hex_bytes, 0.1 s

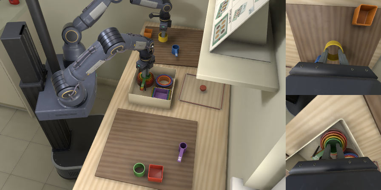R 17 1077 1084, 0 100 0, 68 0 74, 18. L 138 1049 1423, 0 100 0, 18 0 98, 33. Base. Camera 1143, 0 76 65, 100 0 0

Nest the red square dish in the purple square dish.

7C17C773A8007FF7D7C257F87B077B8017FE80EAB8800800800
